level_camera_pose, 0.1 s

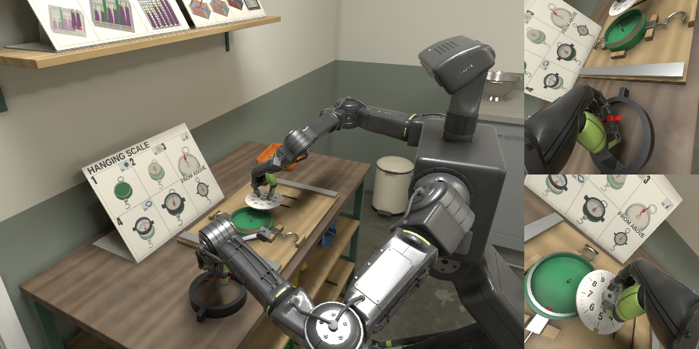R -9 605 1068, -2 100 2, -87 -3 49, 10, tips 15 29 124, 16 62 125, 7 45 63, -10 42 56, -22 42 51. L -113 660 744, 0 100 -3, 28 -3 -96, 3, tips 17 -34 106, 19 -58 108, 6 -44 67, -10 -42 59, -21 -41 53. Base. Camera 1521, -1 45 90, 100 2 0
R498651517498600502413497549010t500500500i500500500m500500500r500500500l500500500 L472665436500600497528497404003t500500500i500500500m500500500r500500500l500500500 B500500500

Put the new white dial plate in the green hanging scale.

R492651506498600502413497549000t501513496i502487496m500500501r500499501l501499501 L472665436500600497528497404000t500498499i500504498m500500501
